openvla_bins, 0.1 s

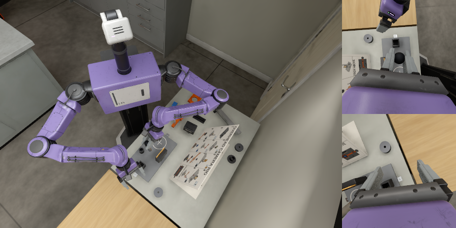R -188 343 965, 28 76 59, -76 55 -34, 94. L -129 160 967, -42 74 52, -64 -65 40, 26. Base. Camera 1166, 5 -47 -88

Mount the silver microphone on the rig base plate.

128 128 128 128 128 128 255 117 130 142 129 124 131 0 128 128 128
